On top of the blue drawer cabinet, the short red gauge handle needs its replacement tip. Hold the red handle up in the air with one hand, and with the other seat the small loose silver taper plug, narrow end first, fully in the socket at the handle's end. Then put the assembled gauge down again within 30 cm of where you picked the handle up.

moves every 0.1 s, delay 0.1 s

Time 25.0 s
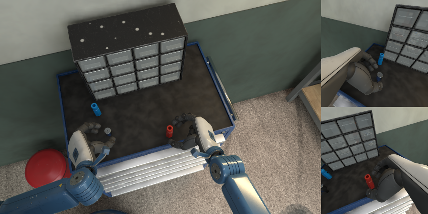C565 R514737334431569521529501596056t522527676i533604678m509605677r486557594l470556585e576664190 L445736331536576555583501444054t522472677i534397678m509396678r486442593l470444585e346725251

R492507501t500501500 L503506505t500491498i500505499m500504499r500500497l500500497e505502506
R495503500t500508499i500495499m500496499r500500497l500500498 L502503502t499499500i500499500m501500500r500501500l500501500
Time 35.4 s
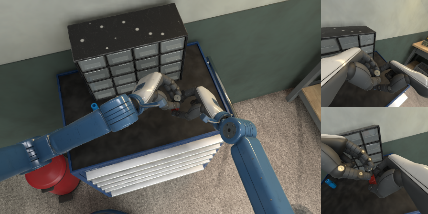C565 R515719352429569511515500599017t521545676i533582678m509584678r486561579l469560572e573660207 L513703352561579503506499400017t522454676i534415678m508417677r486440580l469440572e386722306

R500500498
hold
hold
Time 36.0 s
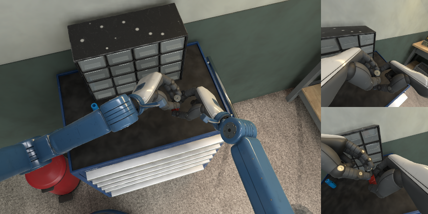C565 R515719352429569511515500599017t521545676i533582678m509584678r486561579l469560572e572660207 L513703352561579503506499400017t522454676i534415678m508417677r486440580l469440572e386722306

L498505498
L498506498
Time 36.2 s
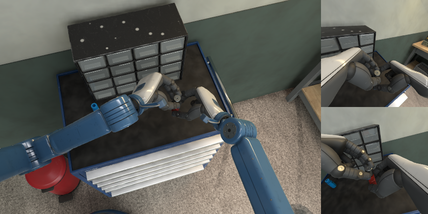C565 R515719352429570510515501599017t521545676i533582679m509584678r486561579l469560572e572660207 L513703352561579503505499400017t522454676i534415678m508417677r486440580l469440572e386722306

R499496499499500500500 L499506499501500500500
R500495500 L499507499502500501500t503462484i496522491m500516492
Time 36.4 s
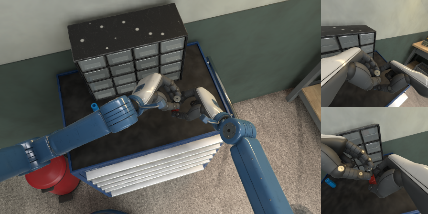C565 R515720352429570510515501599017t521545676i533582679m509584678r486561579l469560572e572660207 L513704352561579503506499400017t523454677i534415678m508417677r486440580l469440572e385722305

R500495500499500500500 L499507498
R500495499499500500500 L499506498501500500500e497499502
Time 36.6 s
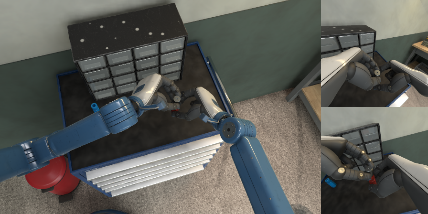C565 R515720352429570509515502599017t521545676i533582679m509584678r486561579l469560572e572660208 L513705352561579504505501400017t523454676i534415678m509417677r486440580l469440572e384722305

L500504498501500500500
hold
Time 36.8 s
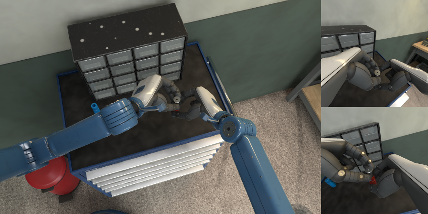C565 R515720352429570509515503599017t520545676i533582678m509584678r486561579l469560572e572659208 L513706352561579505505502400017t523454676i535415678m510416677r486440580l469440572e383722305

Rt506538485i497479491
hold
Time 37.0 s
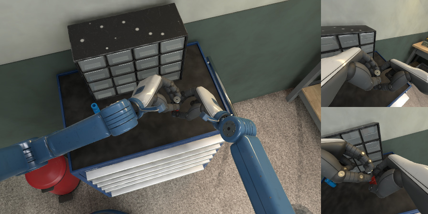C565 R515720352429570509515503599017t520545676i533582678m509584678r486561579l469560572e572659208 L513706352561579505506502400017t524454676i535415678m510416677r486440580l469440572e383722305

L500504499t501463485
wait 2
R500495499500500501500 L499505499
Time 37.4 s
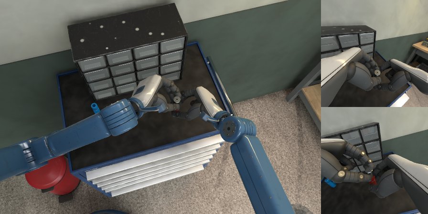C565 R515720352429570509515503599017t521545676i534582678m509584678r486561579l469560572e572659209 L513706352561579505506502400017t523454676i535415678m510416677r486440580l469440572e383722306

R500495499499500501500 L499506498
L500507498501500501500
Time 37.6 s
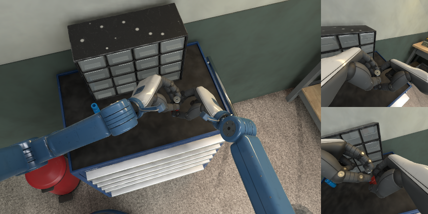C565 R515720352429569508515504599017t520545676i534582678m509584678r486561579l469560572e572659209 L512706352561579505506502400017t524454676i535415678m510416677r486440580l469440572e383722306

L500507498
R500494498500500500500
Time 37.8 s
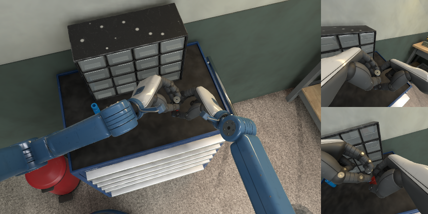C565 R515720352429570508515505599017t520545676i534582678m509585678r486561579l469560572e572659209 L512706352561579506506503400017t524454676i535415678m510417677r486440580l469440572e383722305

hold
hold
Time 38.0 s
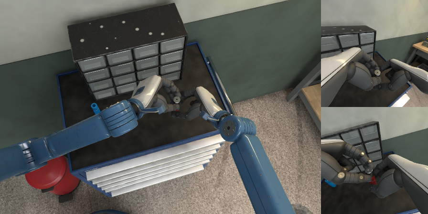C565 R515720352429570508515505599017t520545676i534582678m509585678r486561579l469560572e572659209 L512706352561579506506503400017t524454676i535415678m510417677r486440580l469440572e383722305

hold
hold
R501494499501500500500 L500501499
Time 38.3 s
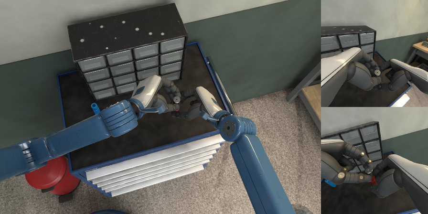C565 R515720352429570508515505599017t520545676i534582678m509585678r486561579l469560572e572659209 L512706352561579506506503400017t524454676i535415678m510417677r486440580l469440572e383722305

L500497499499501501500
R501496498501500500500 L501495499
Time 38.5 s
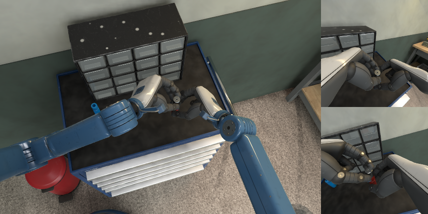C565 R515720352429570508515504599017t520545676i534582678m509584678r486561579l469560572e572659209 L512705352561579506506503400017t524454676i535415678m510416677r486440580l469440572e383722305

R500498497501500500500 L500496499499500500500
Rt505539484i496480492 L500497498
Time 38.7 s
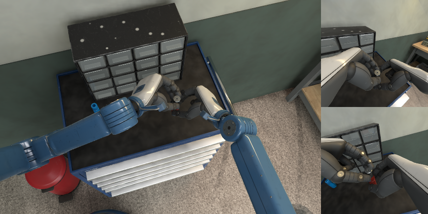C565 R515719353429570509515503599017t521545676i534582678m509584678r486561579l469560572e572659209 L513704352561579505505502400017t523454676i535415678m510416677r486440580l469440572e384722306

hold
hold
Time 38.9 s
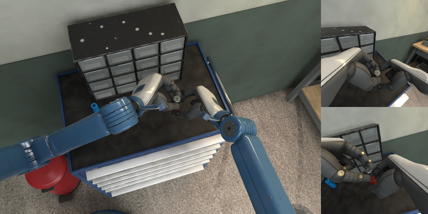C565 R515719352429570509515503599017t521545676i534582678m509584678r486561579l469560572e573659208 L513704352561579504505501400017t522454676i535415678m510416677r486440580l469440572e385722306

hold
L499499499t501472490i496516494m499513494
Lt500490497i499506498m499504498
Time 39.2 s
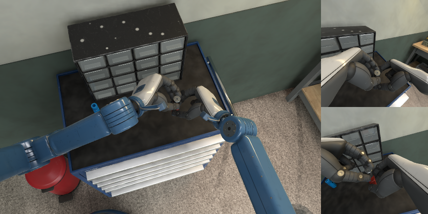C565 R515719352429570509515503599017t521545676i535582678m509584678r486561579l469560572e573659208 L513704352561579504505501400017t522454676i535415678m510416677r486440580l469440572e385722306

Lt500501500i501500500m500499500
Li500499500
